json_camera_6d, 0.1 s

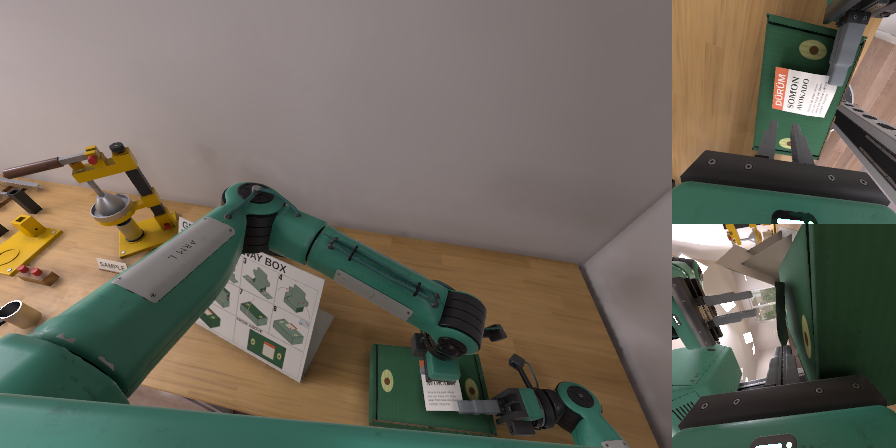R 261 373 565, -100 5 8, 9 67 74, 0. L 186 289 579, 0 67 74, -9 74 -67, 20. Base. Camera 1657, 0 -67 -74
{"right": {"position": [0.261, 0.373, 0.565], "rotation": [0.017, -0.745, 0.667, 0.092, 0.666, 0.741], "gripper": 0.000}, "left": {"position": [0.186, 0.289, 0.579], "rotation": [0.996, 0.069, -0.060, -0.091, 0.740, -0.666], "gripper": 0.020}, "base": [0.000, 0.000, 0.000]}

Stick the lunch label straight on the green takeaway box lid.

{"right": {"position": [0.263, 0.376, 0.569], "rotation": [0.017, -0.745, 0.667, 0.093, 0.665, 0.741], "gripper": 0.000}, "left": {"position": [0.221, 0.302, 0.591], "rotation": [0.995, 0.075, -0.065, -0.099, 0.740, -0.666], "gripper": 0.020}, "base": [0.000, 0.000, 0.000]}
